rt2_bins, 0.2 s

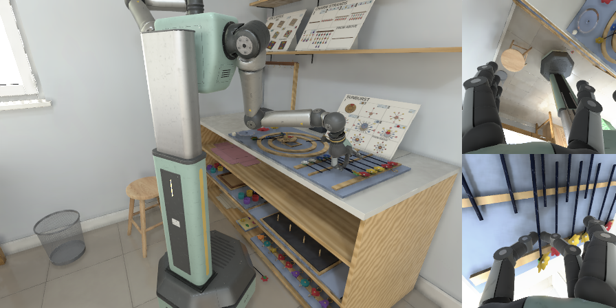R 268 -585 853, 38 -19 -90, 79 -45 43, 0, tips 0 -9 145, 23 78 145, 0 9 146, -23 87 141. L 410 330 1265, 0 0 -100, 0 -100 0, 126, tips 0 76 145, 23 -74 147, 0 -74 147, -23 -74 147. Base. Camera -782 -694 1308, 77 50 -38, 54 -84 -2

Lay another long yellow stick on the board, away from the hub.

0 128 128 128 128 128 128 255 128 128 128 128 128 128 128 128 128 128 128 128 128 128 128 128 128 128 0 128 128 128 128 128 128 128 128 128 128 128 128 128 128 128
